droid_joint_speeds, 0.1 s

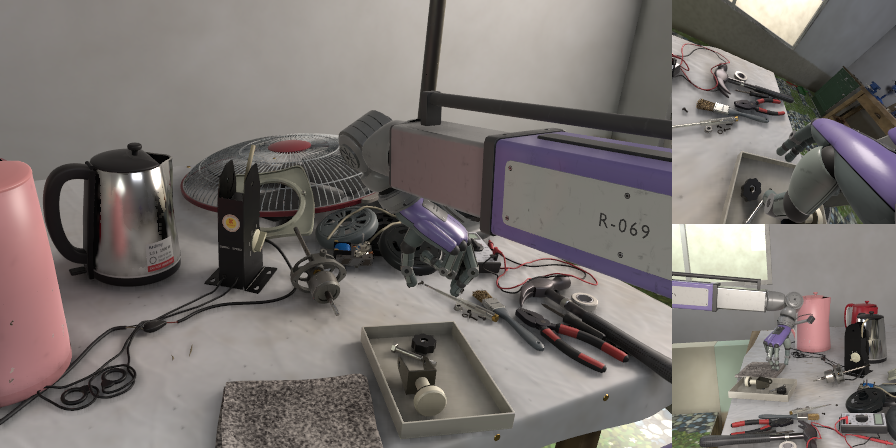R joints -3 82 149 -27 -107 130, 613 -65 117, 0 0 -100, -64 -76 0, 47, tips 15 13 122, 25 75 123, 7 76 123, -8 29 69, -17 30 60. Torso joints 603. Camera -46 466 560, 81 -44 -40, -46 -89 5

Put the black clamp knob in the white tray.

[0.00, 0.17, -0.011, -0.03, -0.15, -0.08, 0.30, 0.001, -0.017, 0.000, -0.001, 0.027, 0.000, 0.000, 0.023, 0.000, -0.005, 0.008, 0.021, 0.002, -0.003, -0.010, 0.000]
